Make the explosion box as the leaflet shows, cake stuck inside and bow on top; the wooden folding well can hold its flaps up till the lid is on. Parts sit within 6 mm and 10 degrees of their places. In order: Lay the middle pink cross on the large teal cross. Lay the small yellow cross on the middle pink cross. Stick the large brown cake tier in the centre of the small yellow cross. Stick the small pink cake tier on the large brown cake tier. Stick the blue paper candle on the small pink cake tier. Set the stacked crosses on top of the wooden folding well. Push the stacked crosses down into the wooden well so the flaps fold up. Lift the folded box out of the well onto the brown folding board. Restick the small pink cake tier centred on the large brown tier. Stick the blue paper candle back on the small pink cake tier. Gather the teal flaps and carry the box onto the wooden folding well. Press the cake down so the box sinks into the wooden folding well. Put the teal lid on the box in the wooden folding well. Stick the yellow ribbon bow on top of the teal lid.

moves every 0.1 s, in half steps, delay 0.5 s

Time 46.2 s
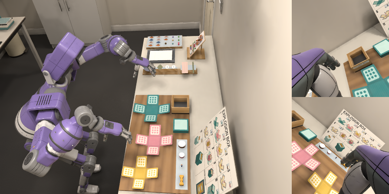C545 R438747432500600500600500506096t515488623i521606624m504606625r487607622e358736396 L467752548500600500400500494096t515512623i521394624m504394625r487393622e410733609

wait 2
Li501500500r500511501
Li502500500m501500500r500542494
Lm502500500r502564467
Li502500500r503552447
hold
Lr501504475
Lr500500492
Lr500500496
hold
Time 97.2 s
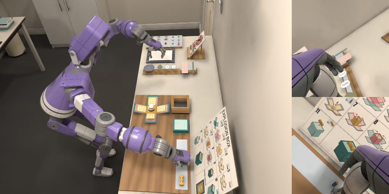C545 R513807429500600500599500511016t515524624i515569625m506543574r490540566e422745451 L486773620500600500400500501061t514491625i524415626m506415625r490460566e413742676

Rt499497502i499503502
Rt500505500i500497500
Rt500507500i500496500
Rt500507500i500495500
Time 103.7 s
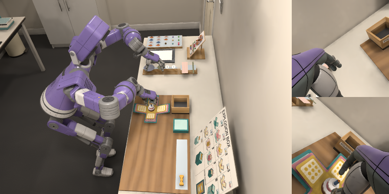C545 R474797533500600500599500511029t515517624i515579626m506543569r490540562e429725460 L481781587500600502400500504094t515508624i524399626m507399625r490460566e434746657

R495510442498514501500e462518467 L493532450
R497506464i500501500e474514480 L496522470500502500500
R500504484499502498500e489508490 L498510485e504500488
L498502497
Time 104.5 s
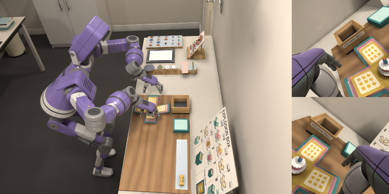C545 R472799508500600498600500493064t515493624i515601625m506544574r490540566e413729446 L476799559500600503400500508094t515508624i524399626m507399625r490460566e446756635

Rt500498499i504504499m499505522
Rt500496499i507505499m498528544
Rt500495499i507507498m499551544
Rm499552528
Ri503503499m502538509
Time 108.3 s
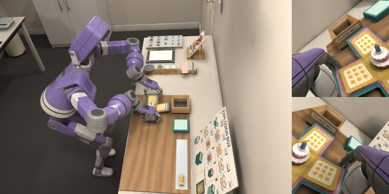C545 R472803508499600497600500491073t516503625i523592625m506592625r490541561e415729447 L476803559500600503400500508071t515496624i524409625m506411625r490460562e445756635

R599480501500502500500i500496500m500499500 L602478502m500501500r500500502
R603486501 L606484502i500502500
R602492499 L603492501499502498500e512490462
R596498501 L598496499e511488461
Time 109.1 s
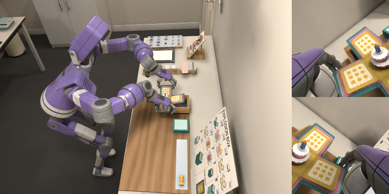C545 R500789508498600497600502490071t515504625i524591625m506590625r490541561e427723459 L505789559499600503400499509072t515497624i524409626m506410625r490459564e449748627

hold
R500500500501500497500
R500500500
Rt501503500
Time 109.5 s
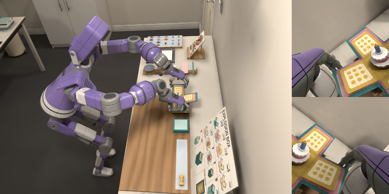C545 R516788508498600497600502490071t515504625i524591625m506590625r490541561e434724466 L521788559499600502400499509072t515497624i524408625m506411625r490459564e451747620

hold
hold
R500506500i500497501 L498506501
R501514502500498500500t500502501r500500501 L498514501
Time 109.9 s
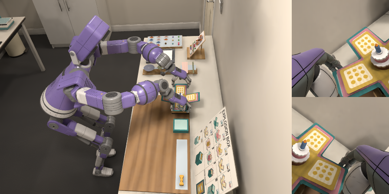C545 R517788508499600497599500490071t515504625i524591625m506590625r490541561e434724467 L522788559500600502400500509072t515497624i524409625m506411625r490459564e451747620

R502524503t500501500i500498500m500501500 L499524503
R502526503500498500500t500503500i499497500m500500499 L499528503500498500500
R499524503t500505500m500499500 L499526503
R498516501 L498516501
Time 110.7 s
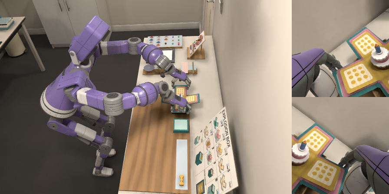C545 R517793509499600497600500491072t516503624i523591625m506590625r490541562e435727467 L522793559500600502400500509072t515497624i524408625m506411625r490459564e450750620

Rt500502500i500498500r500500501 Lt500499500i500501500
Rt500501500i500499500r500500501
R500498500t500499500i500501500m500501500r500501500 L500498500t500501500i500499500m500499500
Rt500499500i500501500m500502500r500500499 Lt500501500m500498500
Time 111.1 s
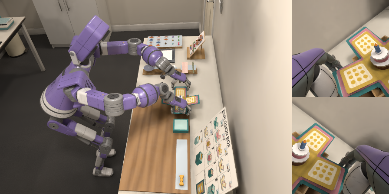C545 R517795509499600497600500491071t516503624i523590625m506589625r490541561e435727467 L522795560500600502400500509072t515497624i524408625m506411625r490459564e450751620

R500498500t500498500i500502500m500503500 L500498500t500502500i500498500m500497500
R500498500t500497500i500503500m500503500 L500498500t500503500i500497500m500497500
R500496500t500494500i500505500m500506500r500500501 L500496500t500507500i500494500m500494500
R500494500t500490500i500510500m500511500r500499503 L500494500t500509500i500492500m500492500r500500501
R500488500t500488499i500511500m500513500r500499504 L500490500i500495500
R501470497 L500472500t500503500
R499454494504500500500i500503499r500500502 L502452499r500501501
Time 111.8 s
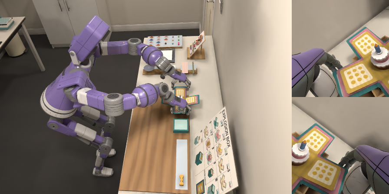C545 R517795509499600497600500491075t516502624i524592625m506591625r490541561e435727467 L522795560500600502400500509076t515498624i524407625m506408625r490459564e450751620

R498450485516500500500 L500438496500504500500e504462495
R498458473527500498500r500500501 L498440492500508500500
R499466468531500498500 L497458483499516498500
R500474472531500498500t499500500 L496482474499524498500
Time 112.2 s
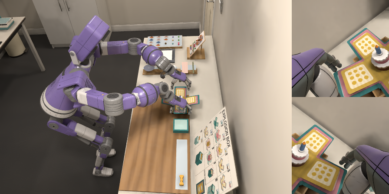C545 R517793509499600497600500491096t516490624i524605625m506603626r490540564e435725467 L522793560500600502400500508093t515507624i524399625m506401625r490459565e450749620

R499482479522500498500 L495494468497532499500
R499488487513500499500 L495498465497536499500
R500494493506500499500 L494502464496536498500
L493502462496536498500
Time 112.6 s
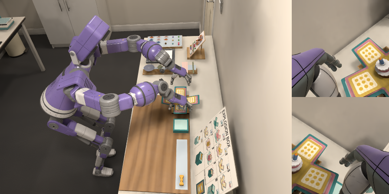C545 R517783505501599511600500491096t516488623i523602625m506606626r490540565e429725460 L522781558501600502401501513093t515507624i524399626m506400625r490460566e451743620

L494500464498536497500
L494500464498536497500
L493500462496538498500
L494500464497536499500
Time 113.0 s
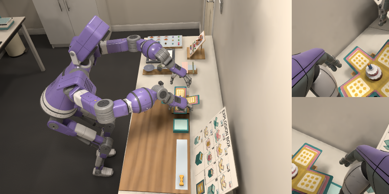C545 R517779502502597525600500491096t515487623i523602625m506606626r490540566e425727456 L520779551502600501407502536093t515507624i524399626m506400625r490460566e451744619

L495500468497532499500
L494500471497530499500
L497502479499522498500
L499500487499512498500
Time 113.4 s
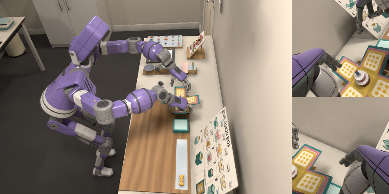C545 R517779502502597526600500491096t515488623i523602625m506606626r490540566e425727456 L519779543504600498420504559093t515507624i524399626m506400625r490460566e451746615

hold
L500500500500502500500
hold
hold
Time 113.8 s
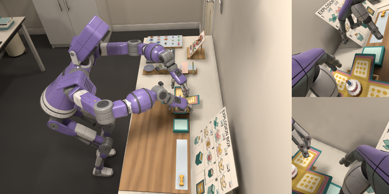C545 R517779502502597525600500491096t515488623i523602625m506606626r490540566e425727456 L518779536504600495436506577093t515507624i524399626m506400625r490460566e452747610

Lt500490501i497502500m498507500
Lt499477501i497512502m497516500
Lt499463501i498517502m497514501
Lt499470500i500517502m499512501
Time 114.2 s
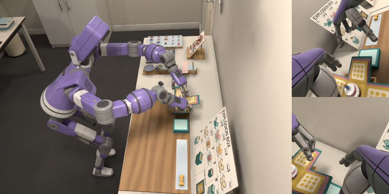C545 R517779502502597526600500491096t515488623i523602625m506606626r490540566e425727456 L518779535504600495439507579093t515507624i524399626m506400625r490460566e452747610

Lt501475499i500517500m500511501
Li500516499m500511500
Lm500512499
Li499509498m500512499
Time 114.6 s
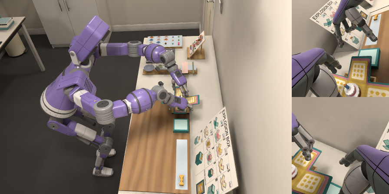C545 R517779502502597526600500491096t515488623i523602625m506606626r490540566e425727456 L518779535504600495439507579061t514487626i521409627m504413626r490460566e452747610

hold
hold
Lm500502500
hold
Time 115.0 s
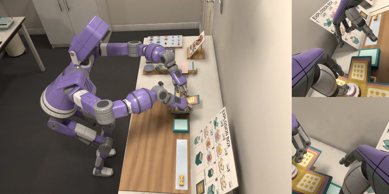C545 R517779502502597526600500491096t515488623i523602625m506606626r490540566e425727456 L518779535504600495439507579020t515463625i522429627m503426626r490460566e452747610

L500502500
L500510500e499500503
L499520498e499502505
L499530498
L500536500
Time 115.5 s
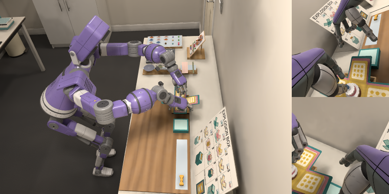C545 R517779502502597526600500491096t515488623i523602625m506606626r490540566e425727456 L518779535504600495439507579012t515462625i521434625m504435626r490460566e452747610

L501534502
L503528501
L502524499
L500526500500498500500t499501500m501500500
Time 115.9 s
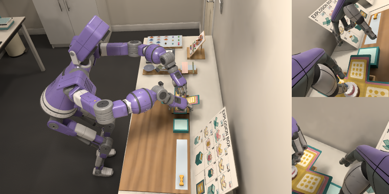C545 R517779502502597526600500491096t515488623i523602625m506606626r490540566e425727456 L518783535504600495439507579012t515462625i521434625m504435626r490460566e452748610

L501530502
L501534502t499502499
L501534502t498503500m501501500
L500530500t498502499
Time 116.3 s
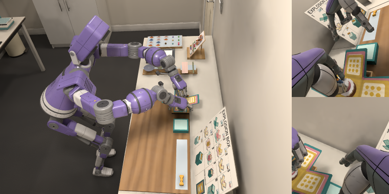C545 R517779502502597525600500491096t515488623i523602625m506606626r490540566e425727456 L518788535504600494439507579012t515462625i521434625m504435625r490460566e451751610

L500532500t499499500m500500502
L501536502
L501540502
L501544502t501499501m499498502
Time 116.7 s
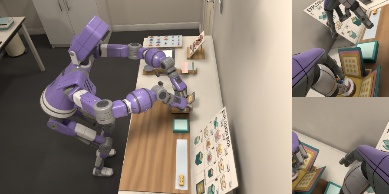C545 R517779502502597525600500491096t515488623i523602625m506606626r490540566e425727456 L518791535505600494439508578013t515462624i521434625m504436624r490460566e451753611

L501546502m498497502
L501550502t502499500m498495503
Lt503500500
Lt504500500m500495503
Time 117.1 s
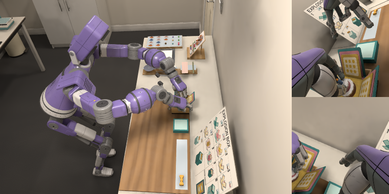C545 R516779502502597525600500491096t515488623i523602625m506606626r490540566e425727456 L518791535506600493439509578012t515463623i521434625m504436624r490460566e451754611

Lt505500501i501500500m501495504
hold
hold
L501546502
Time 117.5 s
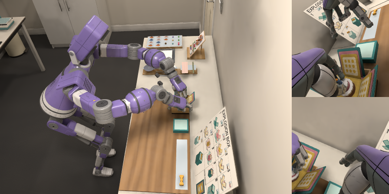C545 R516779502502597525600500491096t515488623i523602625m506606626r490540566e425727456 L518792535506600493439509578012t514462623i521434625m503436624r490460566e451754611

L501548502
L499550503
L499552503
hold
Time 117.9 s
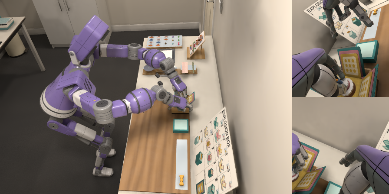C545 R516779502502597525600500491096t515488623i523602625m506606626r490540566e425727456 L518792535507600493439510578012t516462623i522434625m504436624r490460566e451754611

hold
L499554503
L499556503
L499558503
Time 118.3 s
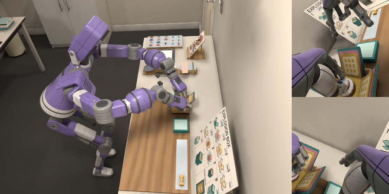C545 R516778502502597525600500491096t515488623i523602625m506606626r490540566e425727456 L518792535507599493439510578012t516461623i522434625m504436624r490460566e451754611

L499560503
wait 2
L499562503
L499564503
L499566503
R506506499
L499568503t500501501i499500500m500499502
Lt499500501i498501500m499499503
hold
L508506498500500500500t499500501m499501503
Li500502500m500502503
Li501501500m501501502
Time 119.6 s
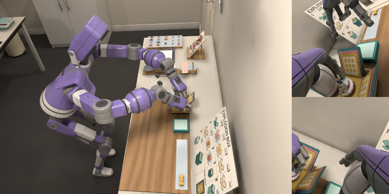C545 R516778502503597525600500491096t515488623i523602625m506606626r490540566e425727456 L518792535508599492439511578012t516461623i521434625m504435624r490460566e451755611

Lt500499500i501499500m501497499
Lm501494498
Lt500500501m501492499
L501514502502500503500t501500501m500497500
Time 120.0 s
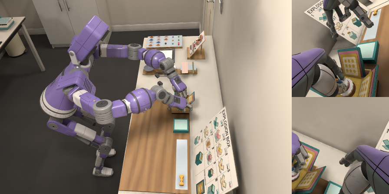C545 R517779501502597525600500491096t515488623i523602625m506606626r490540566e425727456 L519791534508599492439512578011t515462624i520435625m503437626r490460566e451755611

L499516503m500502500
L498520501m499505500
L500524500501500502500
L501528502502500503500
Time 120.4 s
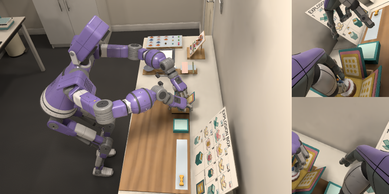C545 R517779502502597525600500491096t515488623i523602625m506606626r490540566e425727456 L519791534508599492439511578013t515460624i521434625m504432625r490460566e451755611

L501530502
L499534503505500504500t502503501
L499538503i501501500m501502501
L499542503i501502500
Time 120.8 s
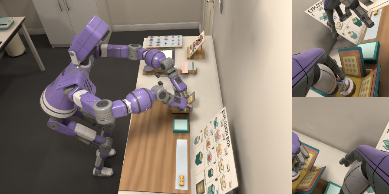C545 R516779502502597525600500491096t515488623i523602625m506606626r490540566e425727456 L519792535507599492439511578009t515458624i521434625m504435625r490460566e451755611

L498544504503500505500i501503499m501503502
L498546504i500503499m501504502
hold
hold
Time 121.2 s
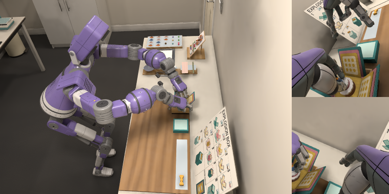C545 R516779502502597525600500491096t515488623i523602625m506606626r490540566e425727456 L519792535507600493439510578009t516458624i521433626m504435625r490460566e451755610

L498548504t499502501i499498501m499500500
L496550505m498499499
L496554505
L499554505t499503501i500497501m499500499
L501556506t500504501i501498500m500501499
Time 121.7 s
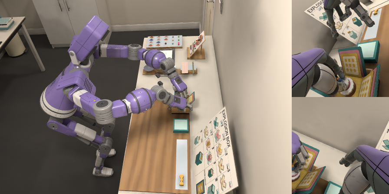C545 R516779502502597525600500491096t515488623i523602625m506606626r490540566e425727456 L519792535507599492439511578008t516458624i522436625m505435626r490460566e451755610

L501558506t501505501m501502500
hold
hold
Li500502501m501500502
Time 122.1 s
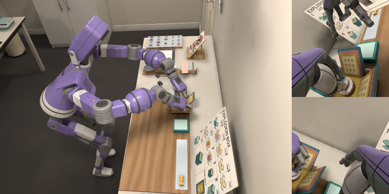C545 R516779502503597525600500491096t515488623i523602625m506606626r490540566e425727456 L518792535507599492439511578007t515456624i520434625m503434625r490460566e451755611

Li500504501m501499503
R506506499 Lt501505502i499507501
R503508501503500501500 Lm501498503
R498512501509500499500 L499556505m501495503
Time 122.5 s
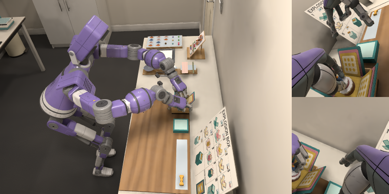C545 R516779502503597525600500491096t515488623i523602625m506606626r490540566e425727456 L519792535507599491439511578007t516456623i521433625m504436624r490460566e451756611

R492518502516500500500 Li500503499m500493503
R486524504523500500500
R481530507529500499500
R477536509536500497500 L499554505t501504501i501498499m499498500
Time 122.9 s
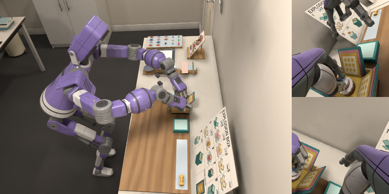C545 R516779502503597526600500491096t515488623i523602625m506606626r490540566e425727455 L519792535508599491439512578006t516457624i521435626m504437625r490460566e451756611

R476536507536500497500 Li501498499m498497500
R476534507536500497500 L499552505i501497499m497496500
R479532508534500498500 Li501499500m497496501
R484528508528500500500 Lt502505502m498496502
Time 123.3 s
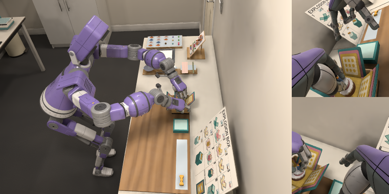C545 R513782503503592538600500491096t515488623i523602625m506606626r490540566e421731451 L519792535508599491439512578006t515457624i521435626m505436625r490460566e451756611

R489520513519500500500 Li501504501m500497503
R495510522512500500500e500498500
R498504524
R503500521
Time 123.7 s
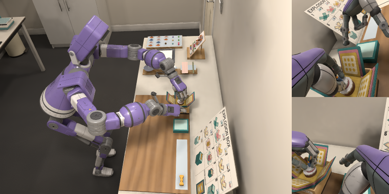C545 R507788506506579561600500491096t515488623i523602625m506606626r490540566e414739445 L518792535507599492439511578007t515456623i521432624m503435624r490460566e451756611

R504502519500500500500 Lt500505501i499501500m502500501
R508500516 Li498502500m503500501
R508500516 Lm504500502
R506500517 Lt500504502i498503501m503499503
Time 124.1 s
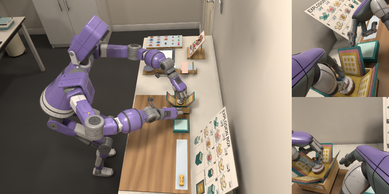C545 R504790510506571570600500491096t515488623i523602625m506606626r490540566e413740444 L519792535507599492439511578007t516456623i522433625m503435625r490460566e451755611

R506498517i501505498 Lm501497503
R506500517i501506498 Lm499496503
R507502515
R507500512i501506498
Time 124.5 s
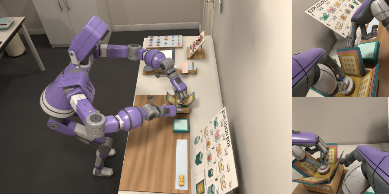C545 R504790514507571570600500491096t515488623i523602625m506606626r490540566e415738446 L519792535507599491439511578007t515457623i521434625m505436624r490460566e451755611

R507500508
hold
hold
Ri501500500
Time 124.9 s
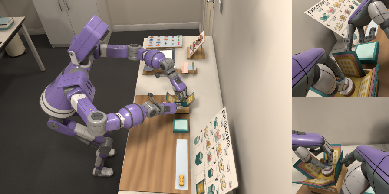C545 R504789518507571570600500491096t515488623i524605625m506606626r490540566e417737447 L519792534508599491439512578006t515456624i519435626m506437625r490460566e451755611

Ri500499500
hold
R506506499i500498501
R509508499
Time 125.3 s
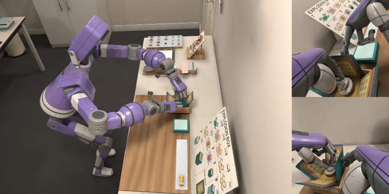C545 R504788520507571570600500491096t515488623i524609623m506606626r490540566e417736448 L518792534508599491439512578006t515456624i519434626m505437625r490460566e451756611

R509508499
Ri500498501
hold
hold
R505506501498506501500 L500546507
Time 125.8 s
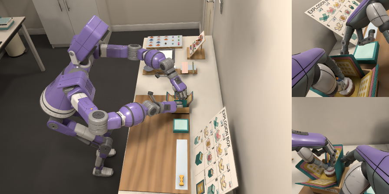C545 R504789519507571570600500491096t515488623i524607624m506606626r490540566e417736448 L518792534508599491439512578006t514456624i519434626m505437625r490460566e451756611

R504506507499510498500 L500540507
R502506511499516498500 L500536507
R503506512498522497500 L500530507i503499499m498498500
R504506514497528495500 L500524507t502504501i505496499m497496499
R505506516498534492500e507530503 L500518504506500506500t503504501i505494499m496496499
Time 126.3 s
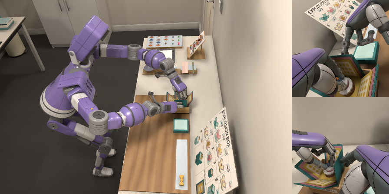C545 R505789519507571570600500490096t515488623i524606624m506606626r490540566e418736448 L519792534508599491439512578006t514456624i519434626m505437625r490460566e451755611

R506504517498536492500e521516515 L499512503i505497499m497495500
R507502519498536492500e531508524 L498506501i502500500m499497501
R507504519498534492500e532506525 L497504502i498503501m502499502
R508504516498530492500e534500529 L497504502t499505501i496504501m503502501
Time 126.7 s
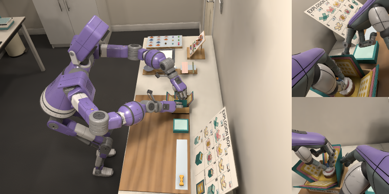C545 R505790522518572567597497477096t515488623i524605624m506606626r490540566e418740447 L519792535507599492439510579006t516456624i520434626m504436625r490460566e451755611

R506504513499522494500i501501500e530490526 Li495507500m504506501
R502504508500514496500e522490522 L498506504i496508499m503508500
R502502503499508498500 Li496509499m503508500
L499506503m501504500
